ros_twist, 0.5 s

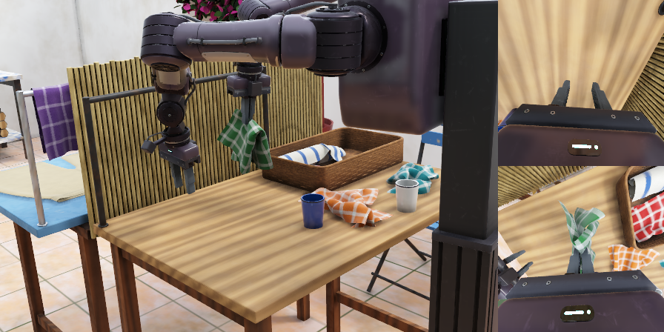R 549 -95 246, 13 -1 -99, -37 -93 -4, 3. L 576 134 116, 7 -15 -99, 99 -14 9, 42. Camera -448 1068 583, 62 -72 -29, -77 -64 -5

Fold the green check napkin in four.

right_twist: {linear: {x: 0.002, y: -0.135, z: 0.029}, angular: {x: 0.08, y: -0.11, z: -0.46}}
right_gripper: {position: 0.005}
left_twist: {linear: {x: 0.000, y: 0.000, z: 0.000}, angular: {x: 0.00, y: 0.00, z: 0.00}}
left_gripper: {position: 0.042}
